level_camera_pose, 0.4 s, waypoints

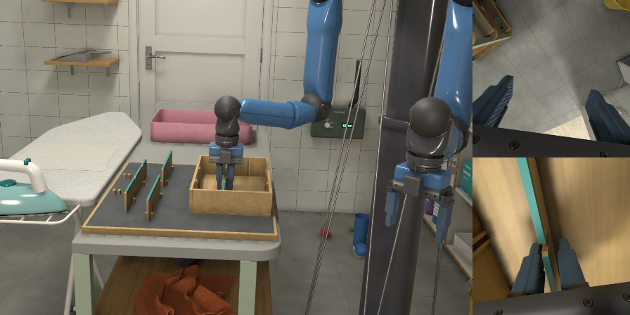R -13 541 1512, 0 100 0, 100 0 -2, 22. L 370 437 1015, 0 100 0, 73 0 -68, 94. Base. Camera 585, 1 29 96, 100 -4 0
R497635628500600500600500498022 L593609504500600500573500432094 B500500500

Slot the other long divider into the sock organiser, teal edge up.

R497630628500600500600500498032 L592609504
